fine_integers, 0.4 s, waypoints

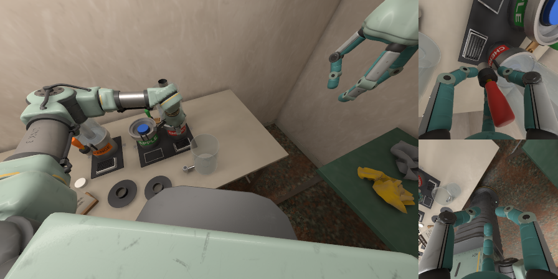R 383 -252 1353, 0 0 -100, -82 -58 0, 32, tips 0 -24 147, 21 12 146, -21 12 146. L 542 214 1005, 29 13 -95, 7 98 16, 39, tips 0 28 146, 23 -17 146, -23 -13 146. Base. Camera 99 7 1526, 58 6 -81, 10 -100 0
38270,-25187,135268,-27900,14397,-12,3198,0,-2447,14673,2051,1190,14641,-2058,1192,14632,54207,21434,100472,1380,28393,2168,3857,0,2751,14628,2282,-1665,14638,-2286,-1257,14639,0,0,0

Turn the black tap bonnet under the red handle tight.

38307,-25265,135239,-27905,14401,5,3190,0,-2446,14671,2082,1199,14651,-2001,1282,14575,54355,21231,100517,-9524,27389,3669,4098,0,2773,14627,2367,-1627,14639,-2502,-1407,14604,3,-7,0
